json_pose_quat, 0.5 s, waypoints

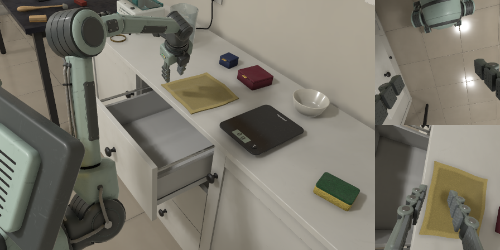R 451 -647 905, 43 -26 -86, -4 -96 27, 40. L 328 -62 1041, 0 0 -100, 0 100 0, 116. Camera -381 -66 1490, 62 -49 -62, -58 -81 6
{"right": {"position": [0.451, -0.647, 0.905], "rotation": [0.139, 0.965, 0.013, 0.221], "gripper": 0.040}, "left": {"position": [0.328, -0.062, 1.041], "rotation": [0.000, 0.000, -1.000, 0.001], "gripper": 0.116}}

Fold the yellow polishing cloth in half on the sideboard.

{"right": {"position": [0.453, -0.661, 0.818], "rotation": [0.003, 0.990, -0.026, 0.140]}}
